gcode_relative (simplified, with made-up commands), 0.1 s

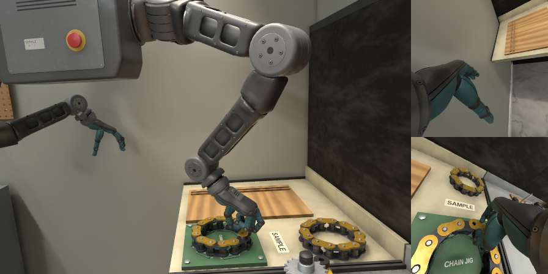R 2 -428 52, 4 -2 -100, -29 -96 1, 8, tips 17 31 107, 18 63 108, 7 45 63, -10 43 55. L 352 121 209, -1 -1 -100, -71 71 0, 96, tips 15 12 123, 21 -106 124, 4 -106 125, -13 -107 122. Base. Camera -713 -439 456, 97 14 -18, 14 -99 -5

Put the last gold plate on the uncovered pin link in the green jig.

T1 G91 G1 X0.2 Y0.0 Z-1.1 A0.0 B-0.6 C-0.5 S0.0
